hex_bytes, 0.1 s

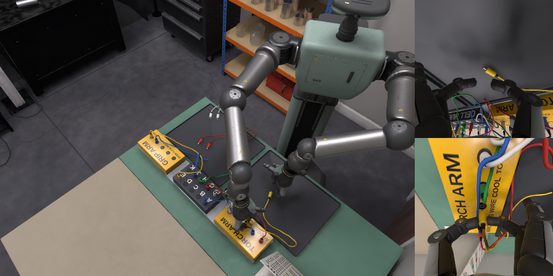R 137 1187 450, 20 97 -16, 63 0 78, 8, tips 0 -15 129, 23 78 145, 0 10 131, -23 87 141. L 271 1215 622, -22 98 4, 13 7 -99, 23, tips 0 21 129, 23 -102 129, 0 -20 131, -23 -102 129. Base. Camera 1271, -1 81 59, 100 1 0

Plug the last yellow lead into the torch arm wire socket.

80A808818800800800FFF800800800800800800800800800800800800800800800800800800D20800800800800800800800800800800800800800800800
